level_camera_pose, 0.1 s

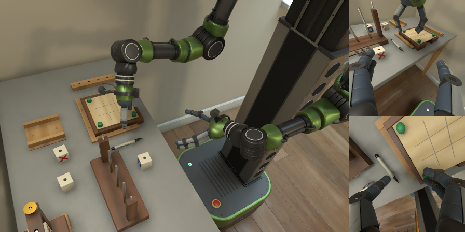R -88 735 619, 0 100 -1, -4 1 100, 68, tips 0 -44 143, 12 41 143, -12 42 144. L 119 710 568, -91 38 19, 21 0 98, 126, tips 0 75 145, 12 -74 147, -12 -74 147. Base. Camera 1619, 9 75 65, 99 -11 0
R478684405500600499496501600068t500500500i500500500m500500500 L530677392409538519521500598126t500500500i500500500m500500500 B500500500

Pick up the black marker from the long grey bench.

R478684401500600498487502599047t500512486i500488487m500488486 L530678392
